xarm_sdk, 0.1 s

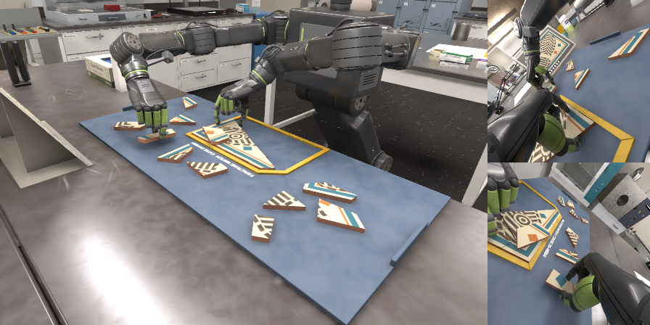R 623 -74 41, 1 3 -100, 4 100 3, 11, tips 15 28 124, 16 65 125, 6 44 64, -10 41 57, -22 40 52. L 412 -46 31, 20 -1 -98, -90 40 -18, 35, tips 15 -12 124, 15 -80 126, 7 -45 62, -10 -43 56, -22 -41 51. Base. Camera 951 663 399, -56 -66 -49, -77 63 2
right.set_servo_cartesian([622.7, -74.2, 41.4, 178.4, 0.3, 177.5])
right.set_gripper_position(95)
right.move_thumb(15.2, 28.5, 124.3)
right.move_index(15.5, 64.7, 125.5)
right.move_middle(6.2, 43.7, 64.3)
right.move_ring(-9.6, 41.3, 57.2)
right.move_little(-21.5, 40.5, 52.2)
left.set_servo_cartesian([412.4, -45.9, 31.4, -169.4, 4.0, -113.4])
left.set_gripper_position(314)
left.move_thumb(14.7, -12.2, 124.3)
left.move_index(14.6, -80.0, 125.5)
left.move_middle(6.6, -45.3, 62.4)
left.move_ring(-10.0, -43.2, 55.7)
left.move_little(-21.8, -41.3, 51.0)
base.move(0.0, 0.0, 0.0)

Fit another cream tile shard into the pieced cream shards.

right.set_servo_cartesian([623.1, -74.6, 51.1, 178.4, 0.3, 177.6])
right.set_gripper_position(0)
right.move_thumb(16.1, 40.9, 121.3)
right.move_index(17.0, 52.4, 122.3)
right.move_middle(6.3, 44.7, 62.3)
right.move_ring(-10.6, 42.3, 56.2)
right.move_little(-21.2, 40.6, 51.9)
left.set_servo_cartesian([412.0, -45.0, 35.4, -169.2, 4.0, -113.4])
left.set_gripper_position(300)
left.move_thumb(15.7, -14.2, 124.3)
left.move_index(14.7, -80.2, 125.5)
left.move_middle(6.6, -45.3, 62.3)
left.move_ring(-10.1, -43.5, 55.5)
left.move_little(-21.4, -41.3, 50.9)
base.move(0.1, 0.0, 0.0)
